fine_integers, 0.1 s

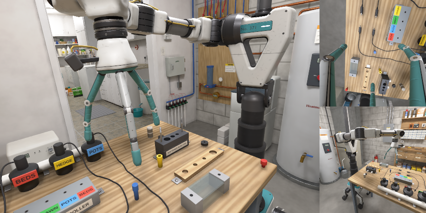R 669 -39 186, -1 2 -100, -42 -91 -2, 175, tips 0 -96 200, 83 48 200, -83 48 200. Base. Camera 858 274 365, -65 -70 -30, -71 70 -7
66911,-3851,18648,-30466,6703,208,17490,0,-9625,19955,8325,4803,19960,-8332,4803,19957,0,0,0

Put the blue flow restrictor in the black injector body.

67188,-4300,18896,-30676,6759,-2,17490,0,-9617,19958,8318,4795,19963,-8318,4795,19963,-10,22,0
